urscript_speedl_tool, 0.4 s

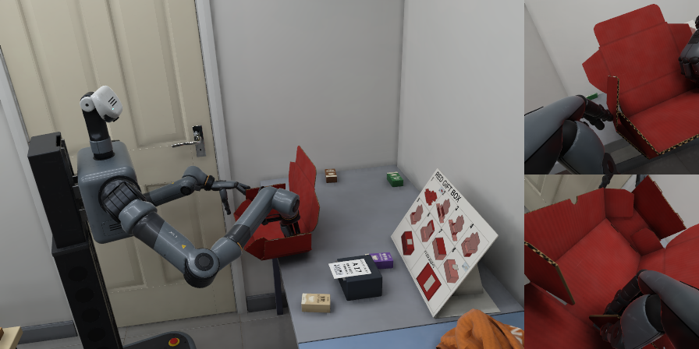R 28 949 1406, 20 97 -14, -11 16 98, 0, tips 17 37 123, 24 51 124, 6 53 124, -13 52 120. L -166 927 1678, 45 86 -24, -89 40 -21, 94, tips 17 7 124, 29 -104 124, 6 -102 124, -17 -101 121. Base. Camera 1770, -4 43 90, 100 8 0

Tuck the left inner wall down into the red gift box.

speedl(in_tool([0.014, 0.002, 0.017, 0.00, 0.00, 0.00]), a=5) # right
rq_move(255) # right
set_thumb([0.000, 0.000, 0.000]) # right
set_index([0.000, 0.000, 0.000]) # right
set_middle([0.000, 0.000, 0.000]) # right
set_ring([0.000, 0.000, 0.000]) # right
speedl(in_tool([0.112, -0.023, 0.019, 0.37, -0.05, -0.10]), a=5) # left
rq_move(1) # left
set_thumb([0.000, 0.003, -0.003]) # left
set_index([0.000, -0.002, -0.001]) # left
set_middle([0.000, -0.005, 0.001]) # left
set_ring([0.000, -0.003, 0.000]) # left
set_base([0.000, 0.000, 0.002])
